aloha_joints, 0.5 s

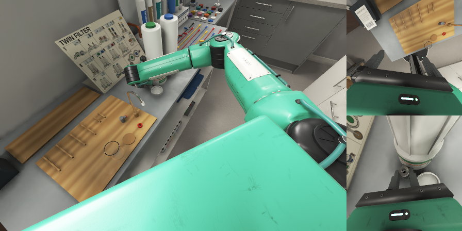R joints 83 23 -105 88 -136 83 108, 716 -146 39, 54 -35 -76, -54 -84 1, 26. L joints -10 129 34 123 133 -84 46, 402 299 385, 0 0 -100, 0 -100 0, 110. Torso joints 662. Base. Head -25 57. Camera 117 -30 580, 49 -24 -84, -43 -90 0
[-0.169, 2.252, 0.589, 2.142, 2.317, -1.473, 0.802, 1.00, 1.455, 0.400, -1.831, 1.535, -2.373, 1.442, 1.887, 0.23, 0.662, 0.000, 0.000, 0.000, -0.444, 0.989]

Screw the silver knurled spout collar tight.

[-0.170, 2.253, 0.589, 2.143, 2.317, -1.472, 0.802, 1.00, 1.366, 0.101, -1.665, 0.947, -2.168, 1.868, 2.336, 0.16, 0.662, 0.000, 0.000, 0.000, -0.443, 0.988]
